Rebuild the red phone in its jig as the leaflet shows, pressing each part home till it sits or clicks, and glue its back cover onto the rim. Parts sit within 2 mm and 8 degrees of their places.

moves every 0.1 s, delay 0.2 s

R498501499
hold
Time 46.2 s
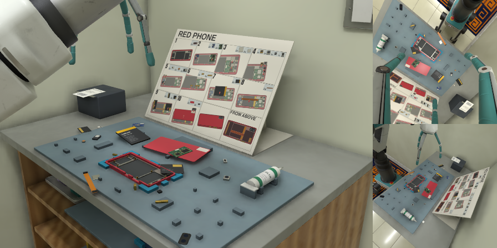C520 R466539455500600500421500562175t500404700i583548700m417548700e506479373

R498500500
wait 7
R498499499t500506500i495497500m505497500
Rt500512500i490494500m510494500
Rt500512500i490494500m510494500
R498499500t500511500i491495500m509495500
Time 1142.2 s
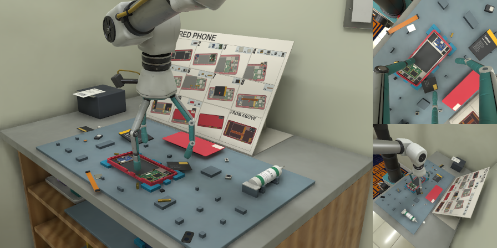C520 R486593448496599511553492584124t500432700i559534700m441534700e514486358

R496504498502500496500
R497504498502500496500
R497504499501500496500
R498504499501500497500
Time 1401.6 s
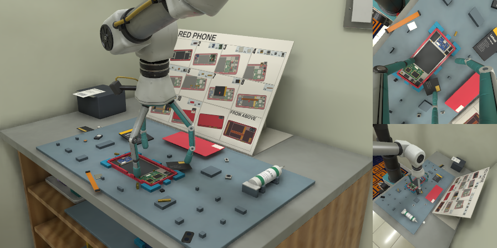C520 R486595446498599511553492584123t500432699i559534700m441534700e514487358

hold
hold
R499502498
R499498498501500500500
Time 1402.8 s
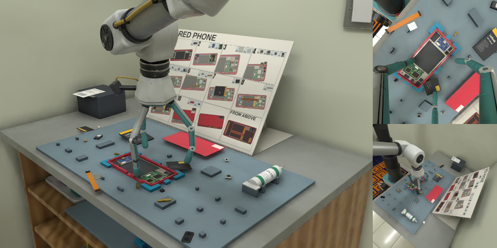C520 R486595446497599512554491584123t500432699i559534700m441534700e514487357

hold
hold
R499504499
hold
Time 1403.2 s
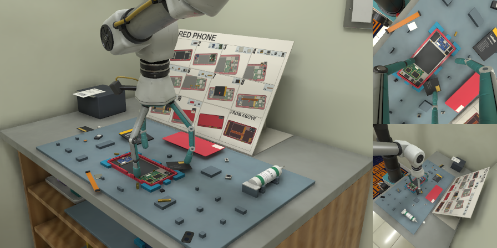C520 R486595446497599512554491584123t500432699i559534700m441534700e514487357

Rt500499500
hold
R499502499
R499499499500500499500t500499501
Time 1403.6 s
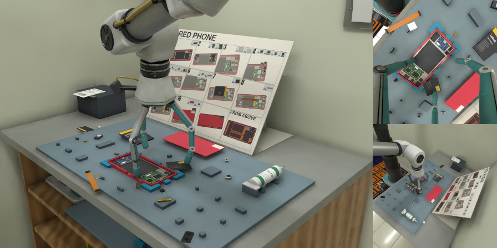C520 R486595446497599512554491584123t500432699i559534700m441534700e514487357

R499497499m499500500
R499497499
R499500499t500499500
R498505499
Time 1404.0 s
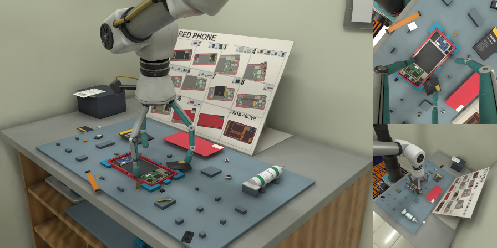C520 R486595446498599511554492584124t500431700i559534700m441534700e514487357

R498507499501499499500
hold
hold
Rt500499500
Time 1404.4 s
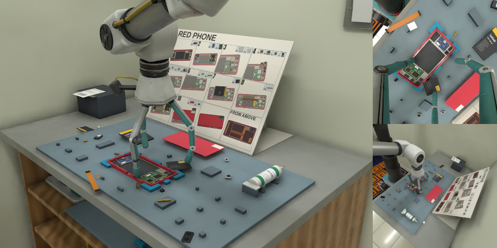C520 R486595446498599512553491584124t500431700i559534700m441534700e514487357

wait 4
Rt500499500
hold
R499503498501500500500
R499499498
R500498499
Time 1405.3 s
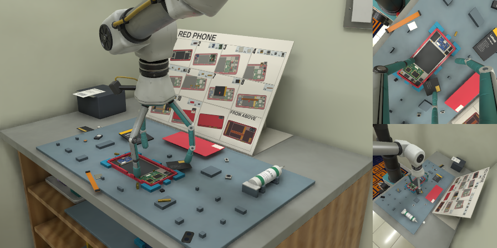C520 R486595446498599512553491584124t500432699i559534700m441534700e514487357

R499498499
R499500499
R498505499
R498507500
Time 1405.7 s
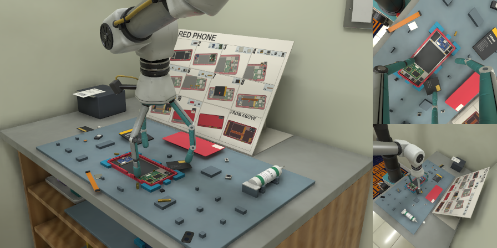C520 R486595446498599512553491584124t500431700i559534700m440534700e514487356

hold
R499505499m501500500
hold
hold
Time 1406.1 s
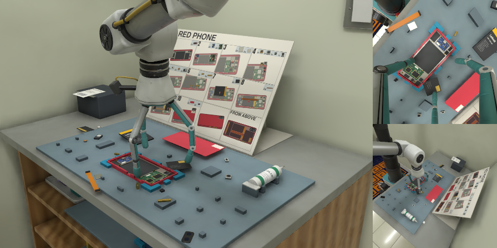C520 R486595446498599512553491584124t500432699i559534700m440534700e514488357

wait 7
R499501498m502500500
R499498498
hold
Rt500499500m499500500
R498503500
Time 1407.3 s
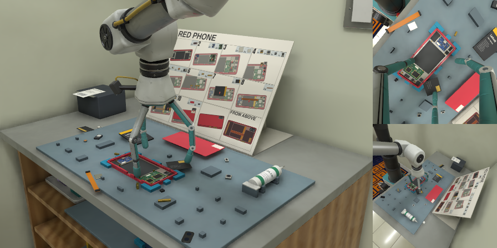C520 R486595446498599512553491584123t500432700i559534700m442534699e514487357

R498506500
R498507500
hold
hold
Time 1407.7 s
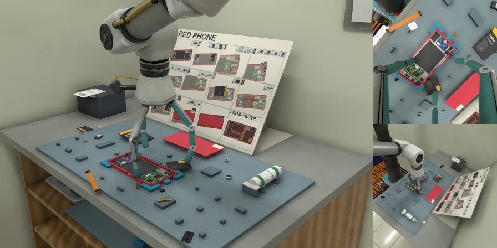C520 R486595446498599512553491584123t500432700i559534700m441534699e514488356

hold
hold
hold
hold
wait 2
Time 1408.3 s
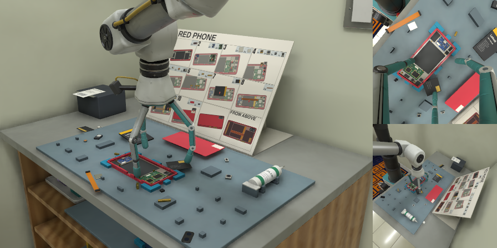C520 R486595446498599511553491584124t500432699i559534700m441534699e514488357

R499504499
R499501499
R499498499m500499501
R499497499
R499498499
R499503499t500499500e501498503
R498507499m500501499
hold
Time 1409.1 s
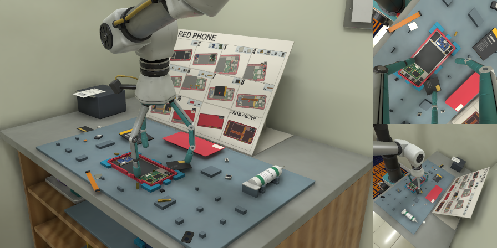C520 R486595446498599512553491584124t500431700i559534700m441534700e514487356

hold
R499505499
Rt500499500
Rm500500501
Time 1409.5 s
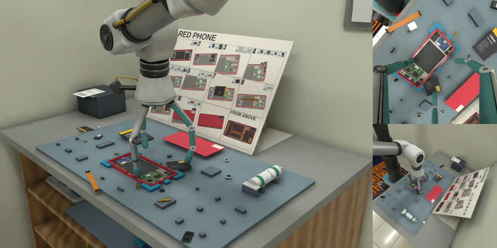C520 R486595446498599512553491584124t500432699i559534700m441534699e514487357

hold
hold
hold
hold
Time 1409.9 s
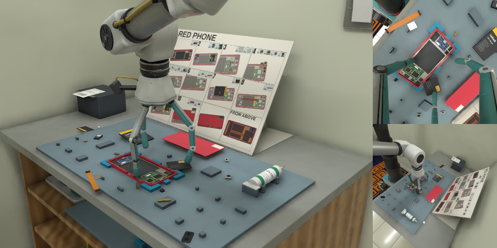C520 R486595446498599512553491584124t500431699i559534700m441534699e514487357

R499504498t500500501m500501500
R499501498
R499498498
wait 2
R499503499
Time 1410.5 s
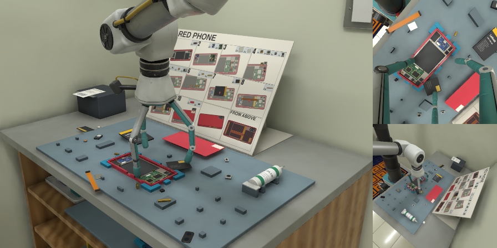C520 R486595446498599512553491584124t500432700i559534700m441534700e514487357

R498506500
R498507500t500500499
R499506499
hold
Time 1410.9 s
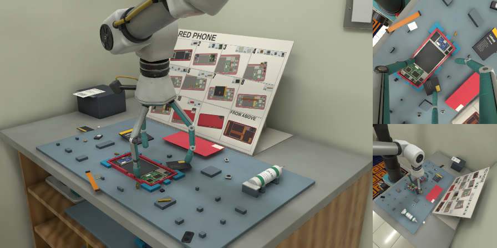C520 R486595446498599512553491584124t500432700i559534700m441535700e514487357

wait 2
Rm500499500
hold
Rt500500501
hold
R499504498m500499501
R499501498
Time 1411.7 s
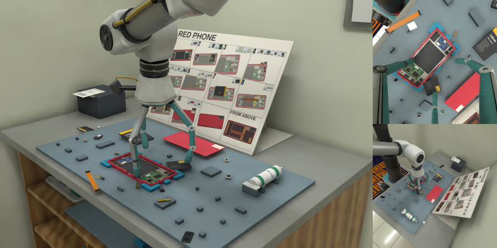C520 R486595446498599512553491584124t500432699i559534700m441534699e514487357

R499498498
hold
hold
R499503499t500499500
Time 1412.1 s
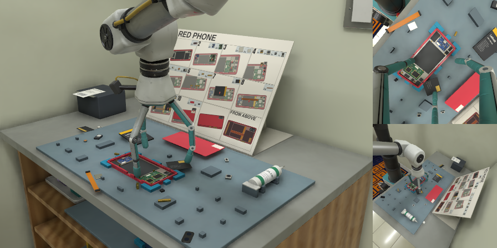C520 R486595446498599512553491584123t500432700i559534700m441534700e514487357

R498506500m500501500
R498507500
hold
Rm500501500
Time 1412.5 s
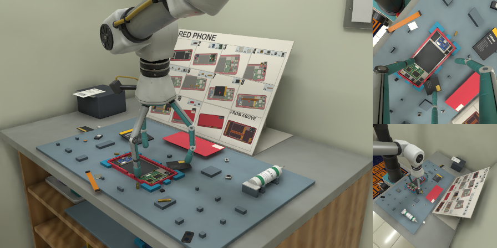C520 R486595446498599512553491584123t500432700i559534700m441534700e514487356

hold
hold
Rm500501500
hold
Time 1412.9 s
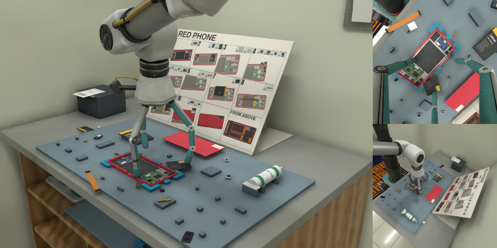C520 R486595446498599512553491584124t500432700i559534700m441534700e514487357

Rt500499500
hold
R499505498
hold
Rm501501500
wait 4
R499503498m501501500
R499499499
R499498499
R499498499
R499501499m500499500
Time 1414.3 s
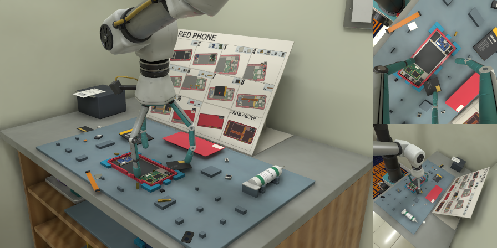C520 R486595446498599512554491584124t500432700i559534700m441535699e514487357

R498505499
R498507499
hold
hold
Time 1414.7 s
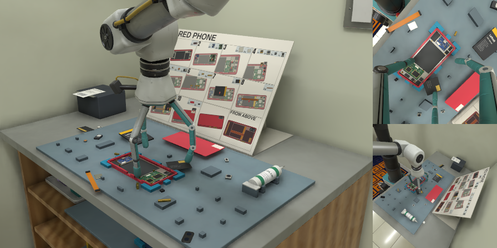C520 R486595446498599512553491584124t500432700i559534700m441534699e514487356

Rt500499500
Rm500500501
hold
Rm499500501
hold
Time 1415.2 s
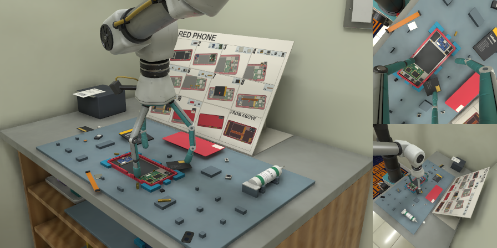C520 R486595446498599512553491584124t500432699i559534700m441534699e514487357

hold
Rm499500500
R499503498
R499500498
R499498499
R499498499t500498500m499499500
R499500499
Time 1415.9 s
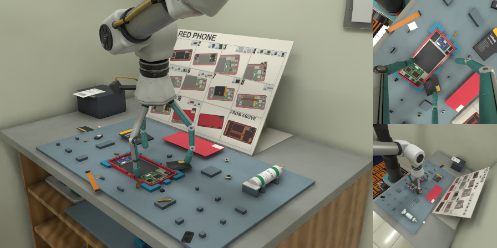C520 R486595446498599512553491584124t500432699i559534700m441534700e514487357

R499505499
R498507499
Rm501501500
Rt500499500
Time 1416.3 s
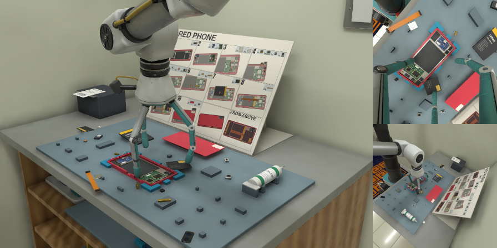C520 R486595446498599512553491584124t500431699i559534700m440534700e514487356

hold
hold
R499505499
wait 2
Rm502500500
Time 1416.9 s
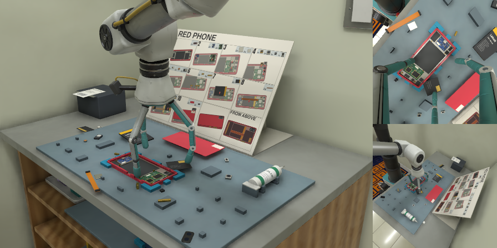C520 R486595446498599512554491584124t500432699i559534700m440534699e514488357

hold
R499503498
R499499498
R499498498
R499498499
R499501499m499500500
R498505500
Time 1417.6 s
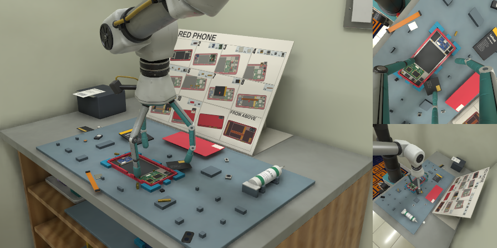C520 R486595446498599512554491584123t500432699i559534700m442534699e514487356

R498507500
Rt500499501
Rt500499501
hold
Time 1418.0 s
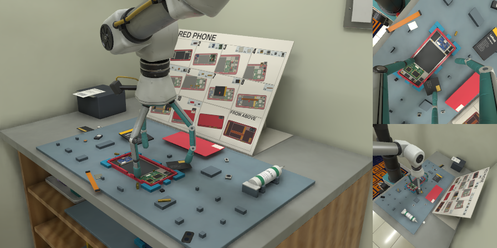C520 R486595446498599512553491584124t500431699i559534700m441534699e514487356

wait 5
Rt500500501
R498503499t500501500
R498500499t500500499e501497500
R499498499t500500499
R499498499501500500500t500499500
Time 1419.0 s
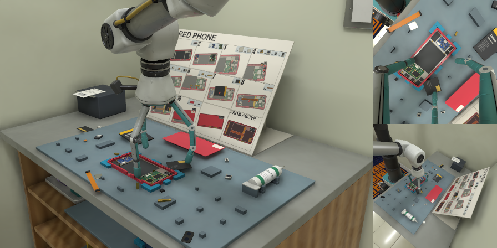C520 R486595446497599511553492584124t500431700i559534700m441534699e514487357

R499500499
R498505499501500499500
R498507500
hold
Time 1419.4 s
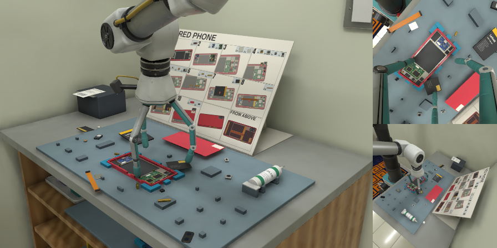C520 R486595446497599512553492584124t500431699i559534700m440534699e514486357

Rt500500501
hold
hold
hold
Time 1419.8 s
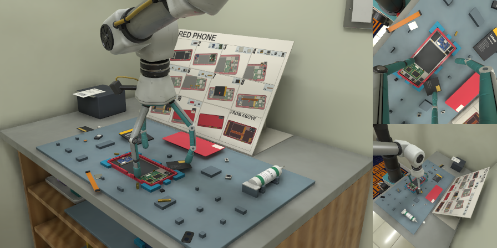C520 R486595446498599512553491584124t500431699i559534700m440534699e514487357

Rm501500500
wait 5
Rm501500501
hold
R499502499
R499498498501500500500
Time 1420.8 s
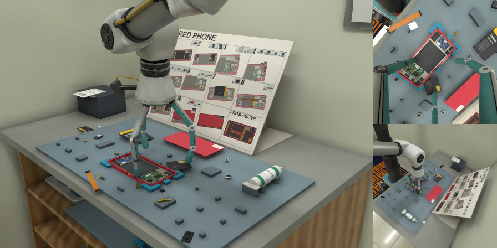C520 R486595446497599511553492584124t500432700i559534700m440534699e514487357

hold
hold
R498503499t500500499m500500499
R498507499
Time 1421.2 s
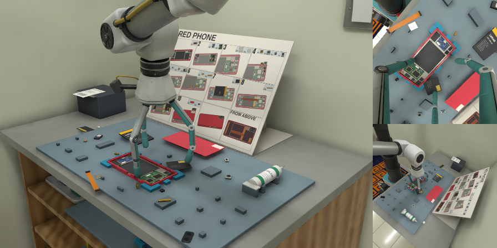C520 R486595446497599512554491584123t500432700i559534700m441534700e514487357

hold
hold
R499505499500499499500t500499500
Rm500500501
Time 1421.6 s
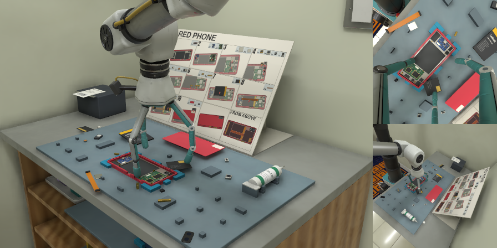C520 R486595446498599512554491584123t500433699i559534700m441534699e514487357

hold
hold
Rt500498501
R500505498501500500500
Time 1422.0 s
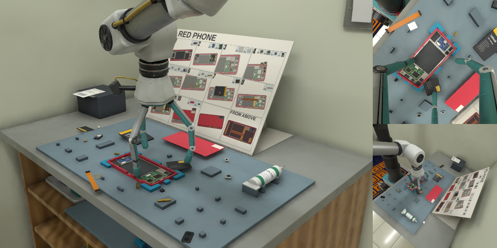C520 R486595446498599512553491584123t500432699i559534700m441534699e514487357

hold
R500504498
R499501498
R499498498501499500500m499501500
Rm499501500
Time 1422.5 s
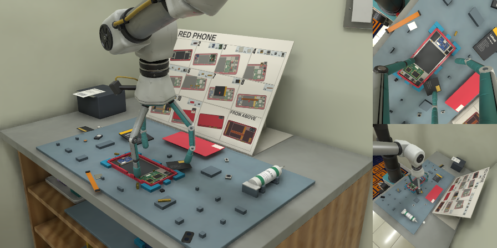C520 R486595446498599512554491584123t500432700i559534700m441534700e514487357

hold
R499503499
R498507500
R498507500500500499500t500499499
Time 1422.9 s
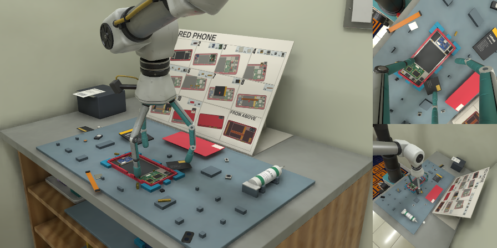C520 R486595446498599512553491584124t500431700i559534700m441534700e514487356

hold
hold
Rm500499500
hold
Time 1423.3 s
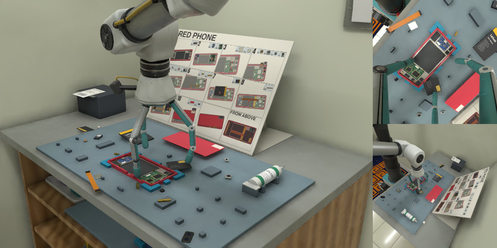C520 R486595446498599512553491584124t500431699i559534700m440535700e514487357

Rt500500501
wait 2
Rm501499500
hold
R499501499
R499498499501500500500
hold
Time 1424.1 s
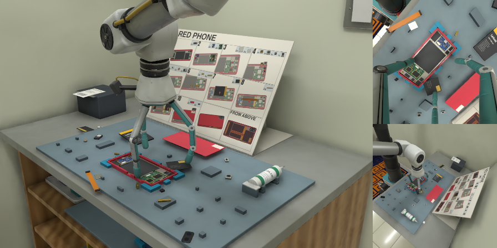C520 R486595446498599511553492584124t500431699i559534700m441534699e514487357

hold
R498503499
R498506499501500499500
R498507499
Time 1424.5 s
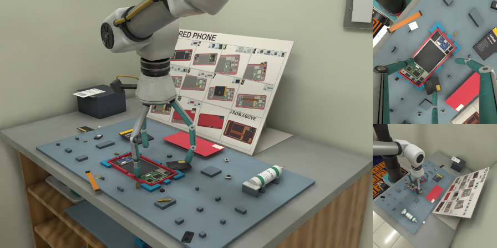C520 R486595446497599512553492584124t500431700i559534700m441534699e514487357

hold
hold
hold
Rm499500500
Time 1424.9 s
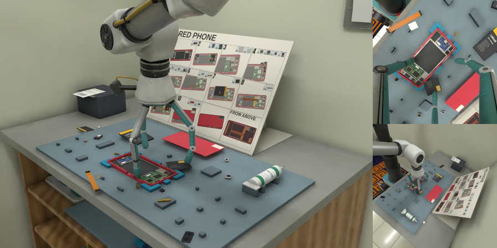C520 R486595446498599511553492584123t500432699i559534700m441534699e514487357

Rm499501500
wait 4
R499501499
R499498499501500500500
hold
hold
hold
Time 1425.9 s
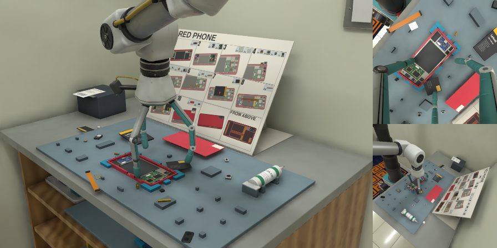C520 R486595446498599511553492584124t500432700i559534700m441534699e514487357

hold
R498504500
R498507500501500499500
hold
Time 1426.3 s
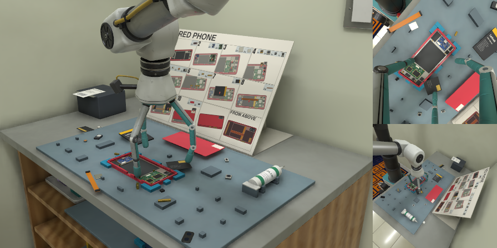C520 R486595446497599512553491584124t500431700i559534700m440535699e514487356

hold
hold
R499505499
Rm501500500
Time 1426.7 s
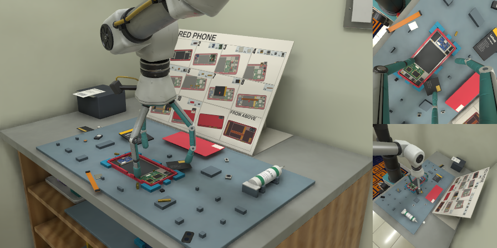C520 R486595446497599512553491584124t500432699i559534700m440535699e514487357

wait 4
Rm501499500
R499502499t500500501
R499499499501500500500
R499498499
hold
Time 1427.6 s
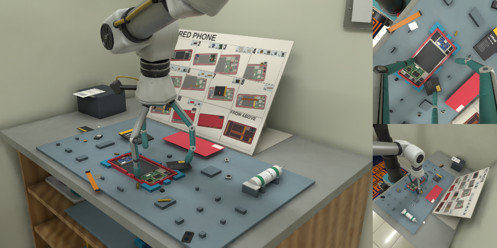C520 R486595446497599511553492584123t500432700i559534700m441534699e514487357

R498503499501500499500t500500499m499500500
R498507499e499501504
Re499501505
hold
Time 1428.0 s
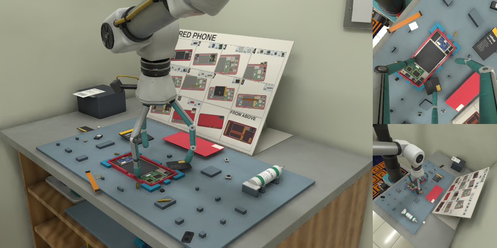C520 R486595446497599512553491584123t500432700i559534700m441534699e514487356

R499505499501500499500
hold
R499505499m500501501
hold
Rt500499501m500502501
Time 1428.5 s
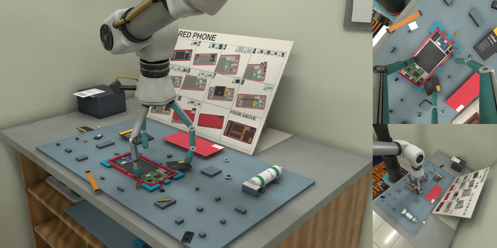C520 R486595446498599512553491584123t500432699i559534700m441533699e514487357

Rm500502500
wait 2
R499502499
R499499499501500500500
R499498499
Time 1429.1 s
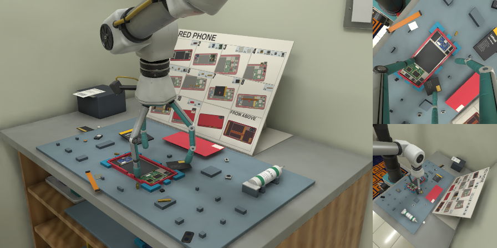C520 R486595446498599511553492584124t500432700i559534700m441534700e514487357

R499499499t500498500m500499500
R499503499
R498507499501500499500
hold
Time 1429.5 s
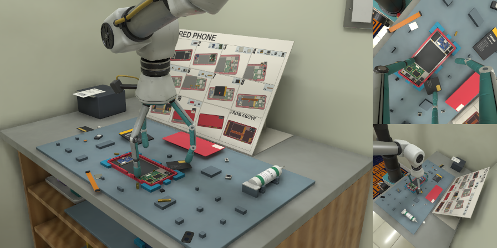C520 R486595446497599512553491584124t500431700i559534700m441535700e514487356

hold
hold
Rt500499500
hold
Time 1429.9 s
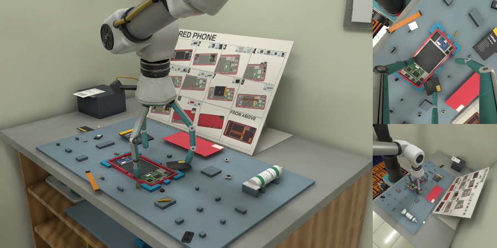C520 R486595446497599512553491584124t500431700i559534700m441534699e514487357

R499505499501500499500
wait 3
Rt500500501
R499502499
R499499499501500500500
R499498499
R499499499
